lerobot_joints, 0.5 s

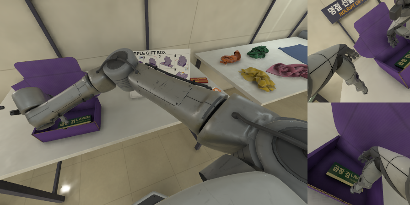R joints 94 4 -97 72 60 -78 108, 687 180 892, 0 -6 -100, 97 -22 1, 94, tips 10 -4 134, 25 106 136, 7 106 135, -11 106 131. L joints 17 68 -14 109 67 -32 5, 685 417 971, 45 -22 -87, -78 37 -50, 104, tips 9 11 133, 25 -113 135, 6 -113 136, -12 -113 132. Torso joints 689. Base. Head -27 46. Camera 128 -34 1388, 61 -32 -72, -46 -89 0
{"right_j1.pos": 94.3, "right_j2.pos": 4.0, "right_j3.pos": -96.8, "right_j4.pos": 71.8, "right_j5.pos": 60.0, "right_j6.pos": -78.1, "right_j7.pos": 107.8, "right_grip.pos": 91, "right_thumb_x.pos": 9.6, "right_thumb_y.pos": -4.4, "right_thumb_z.pos": 133.9, "right_index_x.pos": 25.4, "right_index_y.pos": 106.3, "right_index_z.pos": 135.6, "right_middle_x.pos": 6.6, "right_middle_y.pos": 105.7, "right_middle_z.pos": 135.5, "right_ring_x.pos": -11.3, "right_ring_y.pos": 106.3, "right_ring_z.pos": 131.3, "left_j1.pos": 17.1, "left_j2.pos": 68.3, "left_j3.pos": -14.3, "left_j4.pos": 109.1, "left_j5.pos": 66.7, "left_j6.pos": -32.1, "left_j7.pos": 5.4, "left_grip.pos": 100, "left_thumb_x.pos": 8.7, "left_thumb_y.pos": 10.5, "left_thumb_z.pos": 132.8, "left_index_x.pos": 24.8, "left_index_y.pos": -112.5, "left_index_z.pos": 134.8, "left_middle_x.pos": 6.0, "left_middle_y.pos": -112.7, "left_middle_z.pos": 135.6, "left_ring_x.pos": -11.8, "left_ring_y.pos": -112.7, "left_ring_z.pos": 131.7, "t1.pos": 688.6, "forward.pos": 0.0, "left.pos": 0.0, "turn_left.pos": 0.0, "pan.pos": -27.5, "tilt.pos": 45.9}

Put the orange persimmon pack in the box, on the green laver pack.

{"right_j1.pos": 95.1, "right_j2.pos": 22.4, "right_j3.pos": -94.5, "right_j4.pos": 96.4, "right_j5.pos": 57.1, "right_j6.pos": -79.1, "right_j7.pos": 111.8, "right_grip.pos": 91, "right_thumb_x.pos": 9.4, "right_thumb_y.pos": -4.4, "right_thumb_z.pos": 133.8, "right_index_x.pos": 25.3, "right_index_y.pos": 105.4, "right_index_z.pos": 135.6, "right_middle_x.pos": 6.5, "right_middle_y.pos": 105.0, "right_middle_z.pos": 135.5, "right_ring_x.pos": -11.3, "right_ring_y.pos": 105.7, "right_ring_z.pos": 131.3, "left_j1.pos": 17.2, "left_j2.pos": 68.4, "left_j3.pos": -14.3, "left_j4.pos": 109.2, "left_j5.pos": 66.7, "left_j6.pos": -32.3, "left_j7.pos": 5.5, "left_grip.pos": 100, "left_thumb_x.pos": 8.5, "left_thumb_y.pos": 10.8, "left_thumb_z.pos": 132.7, "left_index_x.pos": 24.7, "left_index_y.pos": -112.2, "left_index_z.pos": 134.8, "left_middle_x.pos": 6.5, "left_middle_y.pos": -112.9, "left_middle_z.pos": 135.2, "left_ring_x.pos": -11.7, "left_ring_y.pos": -112.9, "left_ring_z.pos": 131.7, "t1.pos": 686.2, "forward.pos": 0.0, "left.pos": 0.0, "turn_left.pos": 0.0, "pan.pos": -27.3, "tilt.pos": 45.9}
